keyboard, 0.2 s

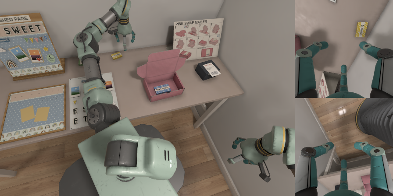R 433 646 119, 0 100 -1, -84 0 55, 61, tips 0 -38 147, 33 19 147, -33 19 147. L -102 642 811, -1 100 4, -90 -3 44, 89, tips 0 53 146, 45 -26 146, -45 -26 147. Base. Camera 822, 6 85 52, 100 -7 0

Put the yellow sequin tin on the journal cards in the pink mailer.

R> x1 L> a27 f39 w20 q1
